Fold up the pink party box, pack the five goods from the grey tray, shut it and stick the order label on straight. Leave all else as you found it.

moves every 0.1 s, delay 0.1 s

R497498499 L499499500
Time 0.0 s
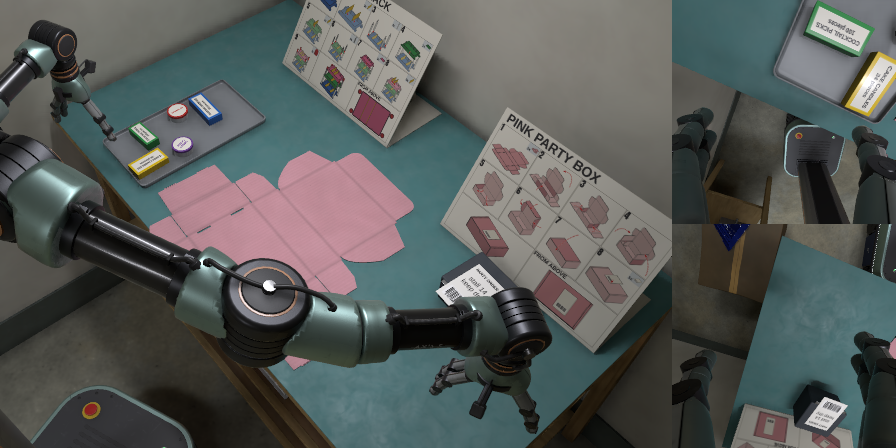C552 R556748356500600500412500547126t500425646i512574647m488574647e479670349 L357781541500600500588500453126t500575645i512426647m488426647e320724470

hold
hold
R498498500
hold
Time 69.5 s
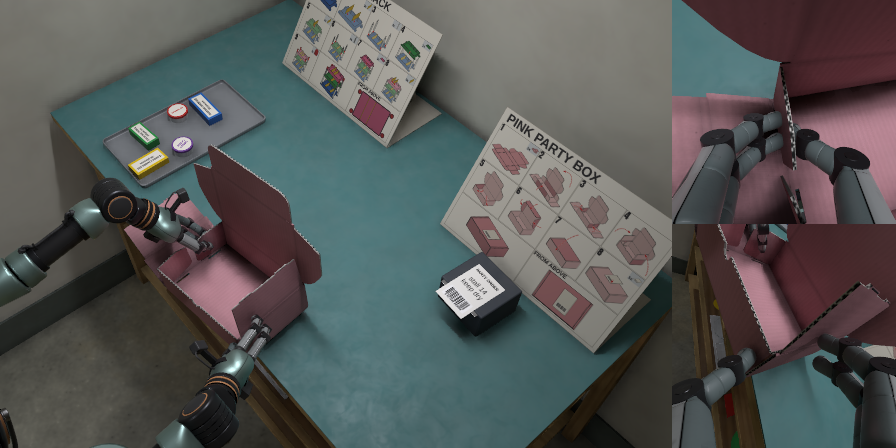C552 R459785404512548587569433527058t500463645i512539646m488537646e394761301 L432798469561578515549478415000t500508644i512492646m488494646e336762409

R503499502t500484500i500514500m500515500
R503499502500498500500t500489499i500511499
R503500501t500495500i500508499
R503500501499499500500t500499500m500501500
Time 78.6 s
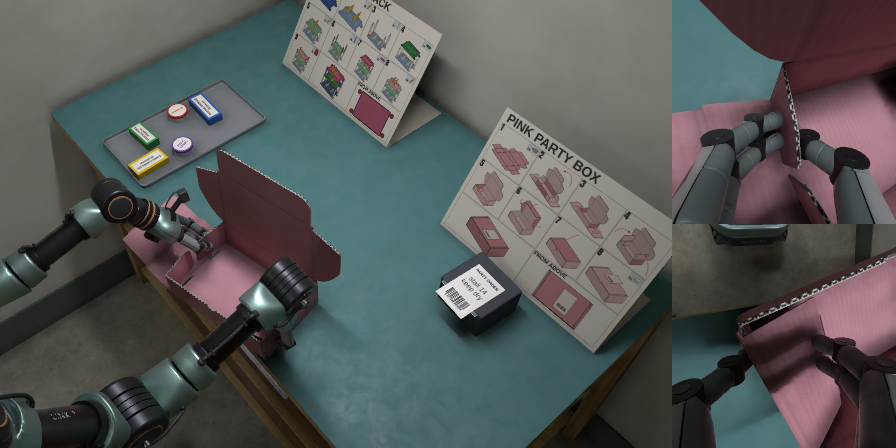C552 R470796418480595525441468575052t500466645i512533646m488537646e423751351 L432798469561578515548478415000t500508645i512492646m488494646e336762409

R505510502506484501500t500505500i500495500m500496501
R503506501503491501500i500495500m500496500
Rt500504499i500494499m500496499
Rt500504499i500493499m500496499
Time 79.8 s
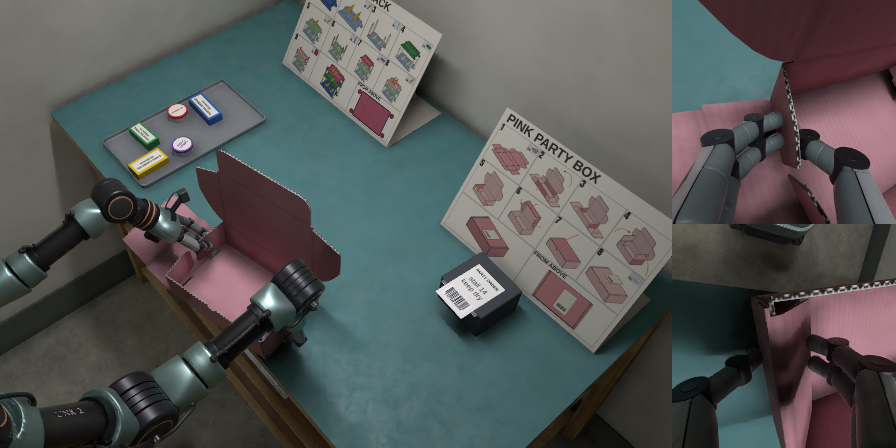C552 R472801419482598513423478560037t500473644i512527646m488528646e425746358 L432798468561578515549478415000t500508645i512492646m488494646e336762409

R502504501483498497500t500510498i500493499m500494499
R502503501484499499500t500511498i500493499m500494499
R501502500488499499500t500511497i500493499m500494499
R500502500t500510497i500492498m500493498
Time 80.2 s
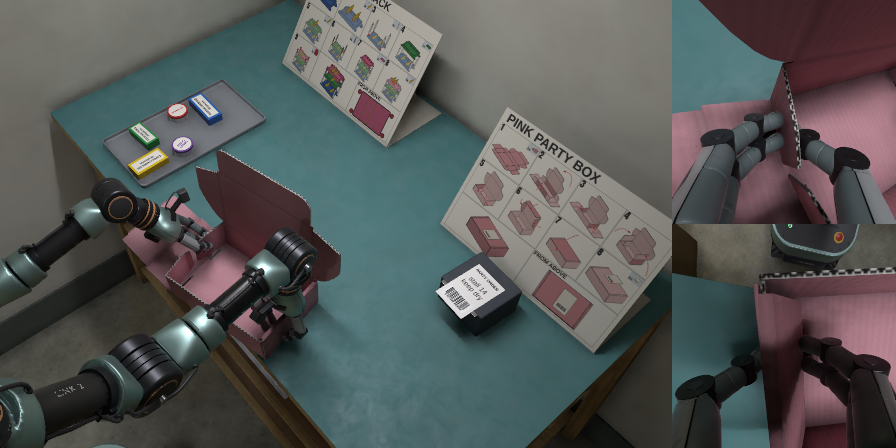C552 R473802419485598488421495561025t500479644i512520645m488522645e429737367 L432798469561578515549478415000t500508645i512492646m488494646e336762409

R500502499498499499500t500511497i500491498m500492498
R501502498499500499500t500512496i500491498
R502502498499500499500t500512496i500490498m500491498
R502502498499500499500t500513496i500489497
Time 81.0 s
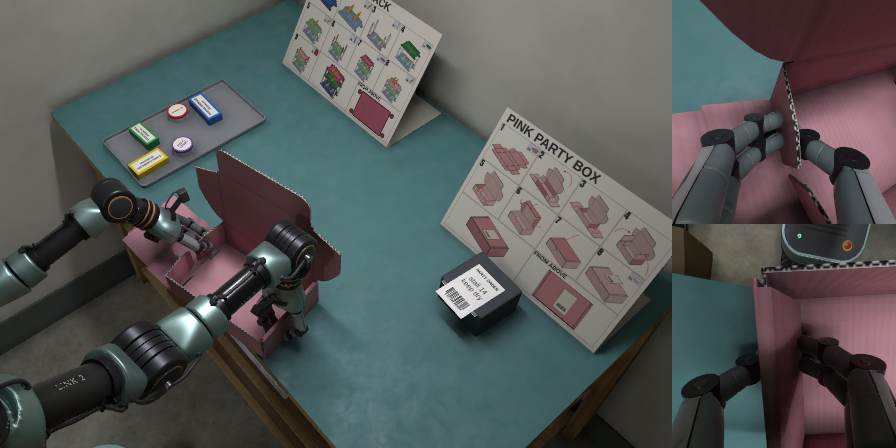C552 R473802418486598485420498560021t500482644i512519645m488521645e430736367 L432798469561578515548478415000t500508645i512492646m488494646e336762409

R504501497505500507500
R504500496507500509500t500516493i500485495m500486496
R503499496507500509500i500483494m500485495
R503499497506500508500
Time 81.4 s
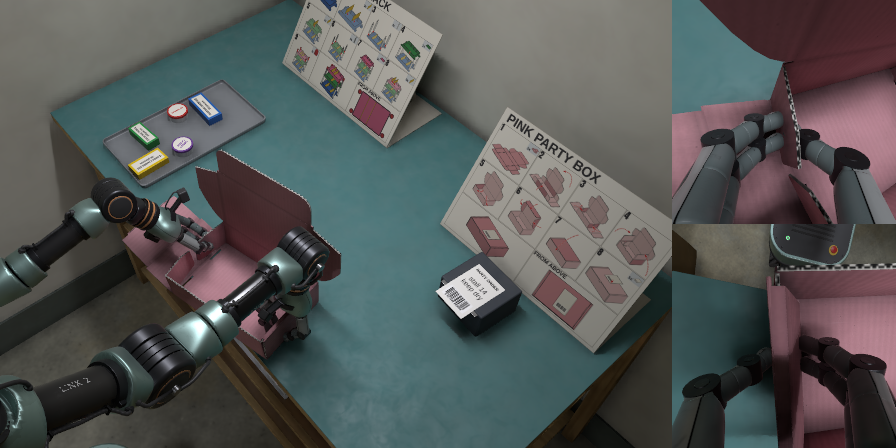C552 R474802418475597493421484560020t500484643i512520646m488521646e435736364 L432798469561578515548478415000t500508645i512492646m488494646e336762409

R502498498505500506500t500517493i500479492m500481494
Rt500517493i500479492
Rt500517493i500479492m500483494
Rt500517493i500480492m500484494
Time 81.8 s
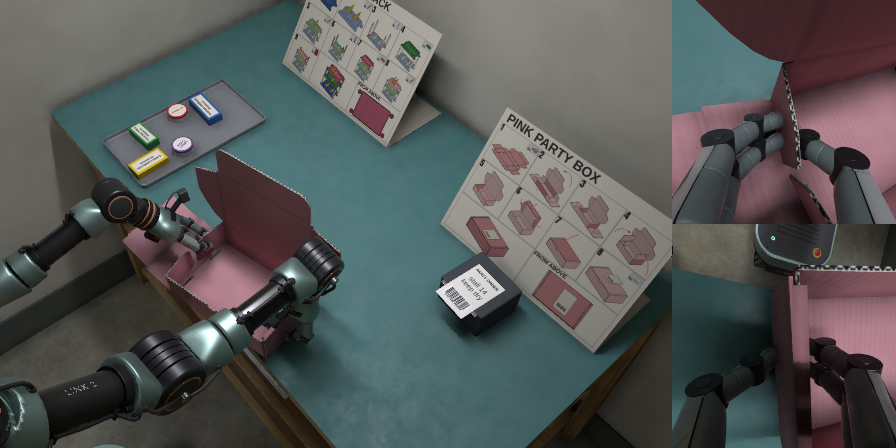C552 R475802417469595498423476559010t500488642i512515645m488515645e437735363 L432798469561578515549478415000t500508645i512492646m488494646e336762409

R498499500t500518492i500481492m500485494
R498499500501500502500t500518492i500483493m500487495
R499498500504500506500t500519491i500482492m500486494
R500497499507499509500
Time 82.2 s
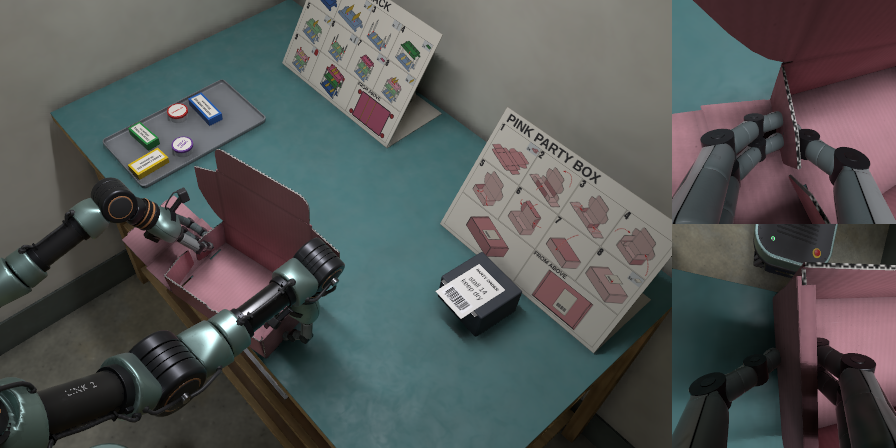C552 R475802417467595499423474559004t500490642i512511645m488510644e438735362 L432798469561578515549478415000t500508645i512492646m488494646e336762409

R500497499509499512500
R500498499509500511500
R500498500t500518491i500480490m500485492
R499498500502500503500
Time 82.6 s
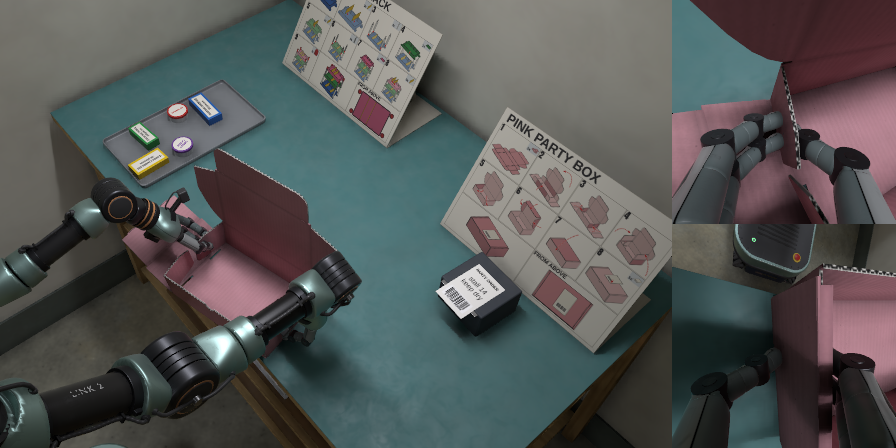C552 R475802417454589509428457555004t500491642i512513646m488511645e444732360 L432798469560578515549478415000t500508645i512492646m488494646e336762409

hold
hold
Rt500516492i500479489m500484491
R498499501501501500500 L500504500t500474484i500519491m500518491
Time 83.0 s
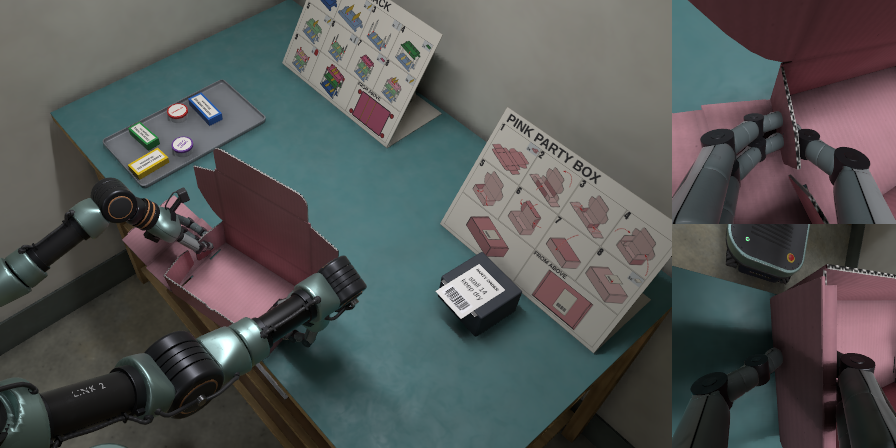C552 R475801417453588509428456555004t500491642i512513646m488511645e444731360 L432798469561578515549478415000t500508645i512492646m488494646e336762409

R496499501501503500500 L504502503t500473483i500520490m500519491
R495499501500505500500 L509501506
R494499501500507501500 L513501509
R493499502500509501500 L514502509m500519490
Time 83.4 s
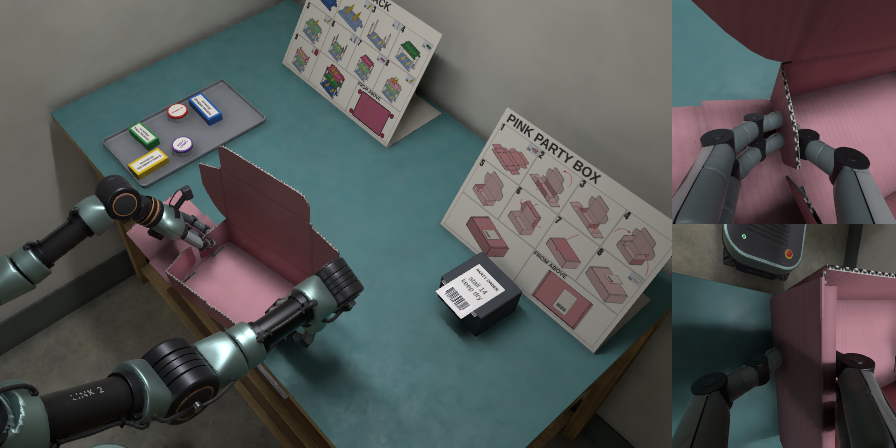C552 R474801417454588512432457559004t500491642i512513646m488511645e442735358 L435798471560579515549478415000t500508645i512492646m488494646e339761412

R492499502501509500500 L514502509
R492498502501509500500t500516493m500483491 L513501508
R492498502501508501500 L512501507
R494498502501506501500 L510502506
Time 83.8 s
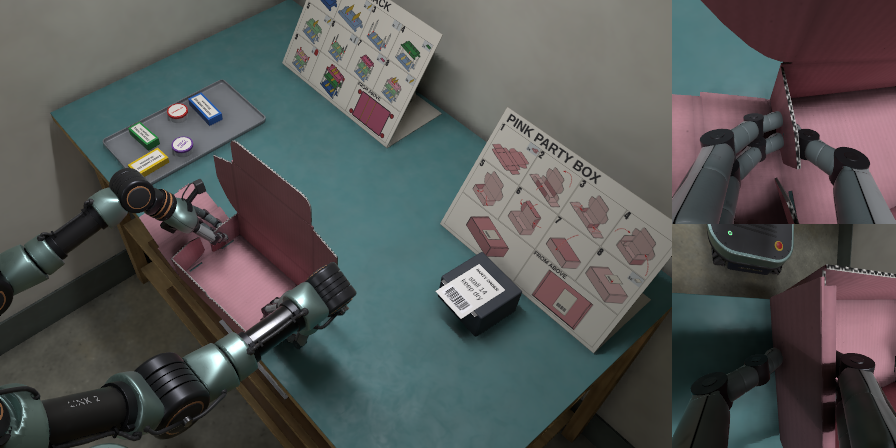C552 R472801418456588518439457567004t500491642i512512646m488511645e439740356 L440798475560579515549478415000t500508645i512492646m488494646e342760416

hold
R498499500
hold
Rt500515493i500478488m500482490
Rt500509497i500486494m500489495
Rt500502499i500498499m500498499
Rt500499500i500501500m500501500
Rt500498500i500502500m500502500
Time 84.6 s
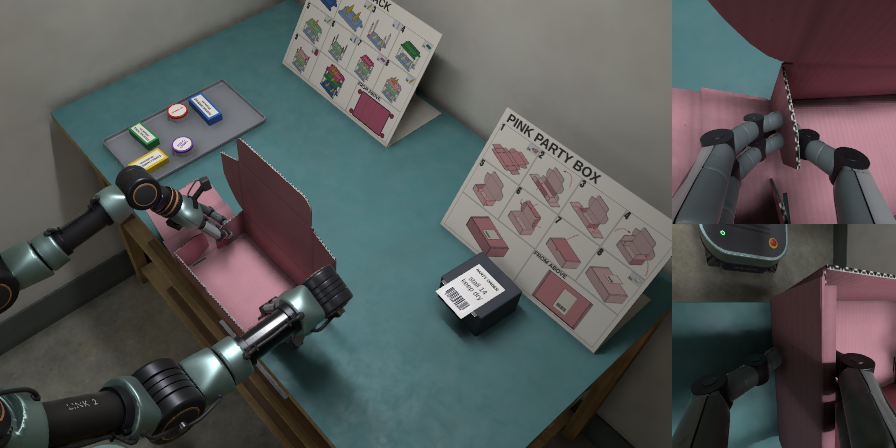C552 R471801418456588519442456569006t500490642i512514647m488512645e437742354 L442798476560579515549478415000t500508645i512492646m488494646e345759418

R499499500500500500500t500497500i500503500m500503500
Rt500494501i500507500m500507500
Rt500491502i500507500m500507501
Rt500489502m500506501
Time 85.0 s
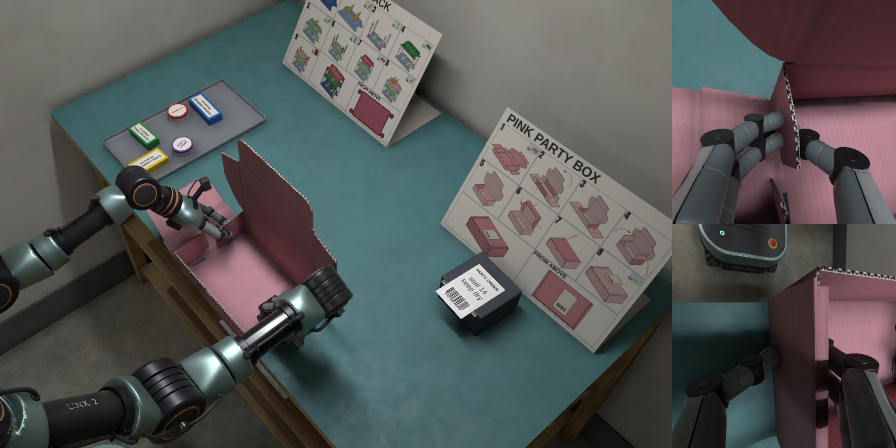C552 R471801419456588520442456569017t500484643i512518647m488517645e437742355 L442798476560579515549478415000t500508645i512492646m488494646e345759418

R500499499t500494502m500504501
Rt500498501
R500498500500501498500t500498500i500503500m500504500
R500496501500502492500m500503500
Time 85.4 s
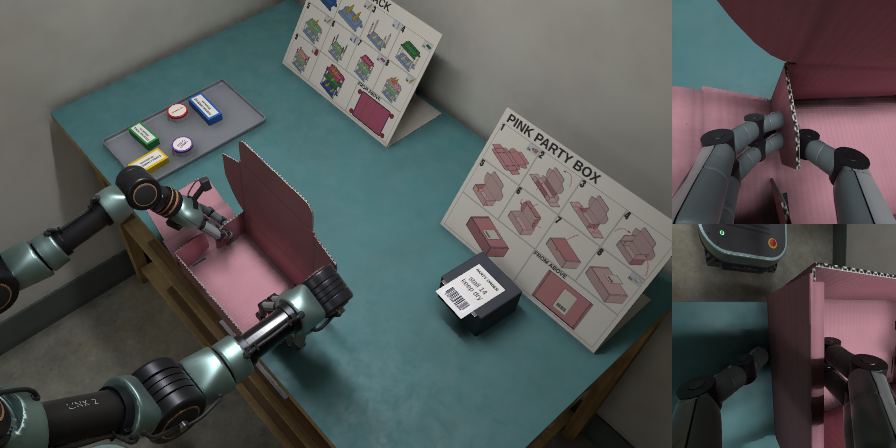C552 R471801419456588520442456569028t500476645i512522647m488521646e437741355 L442798476560579514548478415000t500508645i512493646m488494646e345759418

R501492503501504485500i500502500
R502488504501506478500
R502481504502506477500
R501474502504504486500
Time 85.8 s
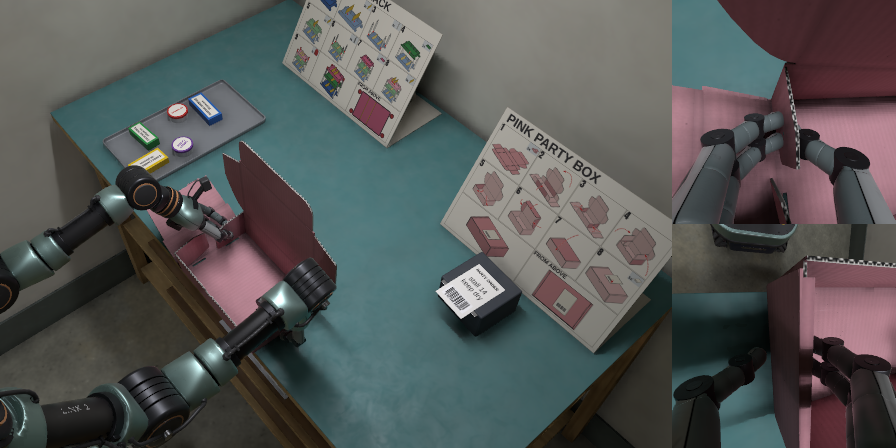C552 R473798420479595523438469572033t500474645i512524647m488524646e424749353 L442798476560579514548478415000t500508645i512493646m488494646e345759418

R501471501506502496500
R502474499506501503500
R504480496505500504500
R509486489
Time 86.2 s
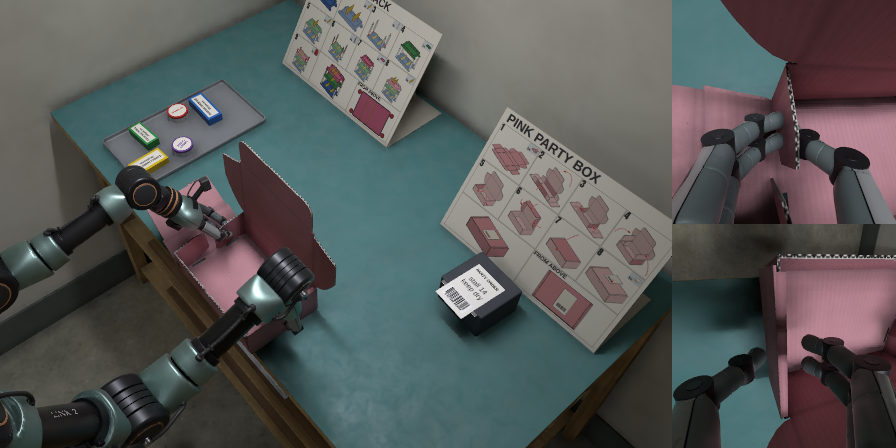C552 R474787421486594530438468572033t500474645i512524647m488524646e424750351 L442798476560579514548478415000t500508645i512493646m488493646e345759418

R511495485
R508505489
R503512495
R500513498
